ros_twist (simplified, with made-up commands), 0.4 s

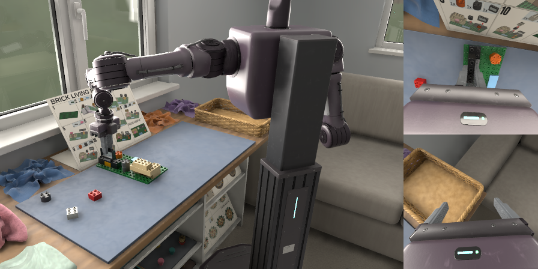R 450 -314 157, 65 -18 -74, -26 -96 1, 110. L 313 534 88, 0 0 -100, 63 -77 0, 15. Base. Camera -902 640 683, 85 -35 -41, -37 -93 3

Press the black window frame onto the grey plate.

right_twist: {linear: {x: -0.001, y: -0.001, z: 0.000}, angular: {x: 0.00, y: 0.00, z: 0.00}}
right_gripper: {position: 0.110}
left_twist: {linear: {x: 0.003, y: 0.002, z: -0.019}, angular: {x: 0.00, y: 0.00, z: 0.00}}
left_gripper: {position: 0.000}
cmd_vel: {linear: {x: 0.000, y: 0.000}, angular: {z: 0.000}}
